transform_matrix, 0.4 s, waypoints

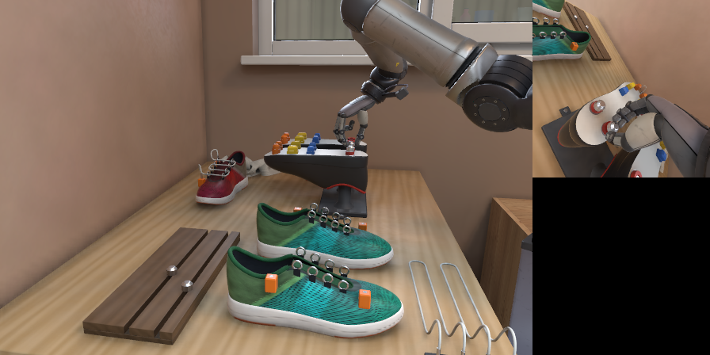R -36 -533 175, 0 0 -100, 78 -63 0, 16, tips 13 25 104, 20 54 105, 6 53 105, -8 34 55. Base. Camera 855 111 382, -66 -70 -27, -73 68 0
matrix: 0.631 0.776 -0.005 -0.036 0.776 -0.631 0.001 -0.533 -0.002 -0.004 -1.000 0.175; gripper: 0.016; thumb: 0.013 0.025 0.104; index: 0.020 0.054 0.105; middle: 0.006 0.053 0.105; ring: -0.008 0.034 0.055
base: 0.000 0.000 0.000

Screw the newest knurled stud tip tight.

matrix: 0.666 0.746 -0.001 -0.035 0.746 -0.666 -0.001 -0.532 -0.001 -0.001 -1.000 0.175; gripper: 0.000; thumb: 0.013 0.031 0.103; index: 0.019 0.050 0.104; middle: 0.005 0.049 0.104; ring: -0.008 0.034 0.054
base: 0.000 0.000 -0.001
